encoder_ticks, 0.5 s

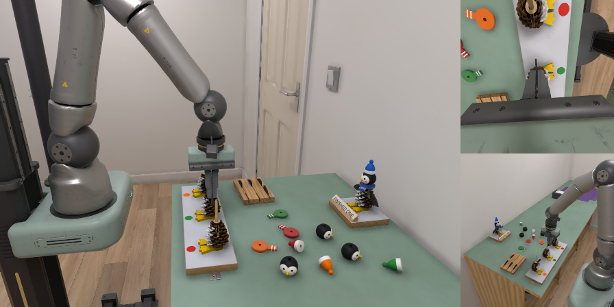R joints 14 9 1 134 -1 37 -103, 375 -78 112, 0 0 -100, -100 -1 0, 2. Torso joints 481. Base. Camera 303 -783 485, 16 92 -35, 99 -17 0
2209,2153,2062,3571,2040,2470,878,2,481,0,0,2048

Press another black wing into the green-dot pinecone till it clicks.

2209,2183,2062,3581,2038,2429,880,0,481,0,0,2048
